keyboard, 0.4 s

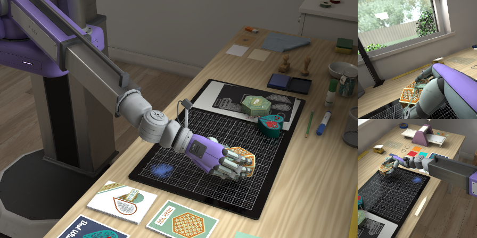R 165 698 879, 81 51 30, 44 -17 -88, 70, tips 16 3 123, 22 81 123, 3 93 123, -13 90 119, -28 87 105. Camera 777, 1 55 83, 100 -2 0

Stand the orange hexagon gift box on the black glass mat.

> a1 f29 s28 l1 x15
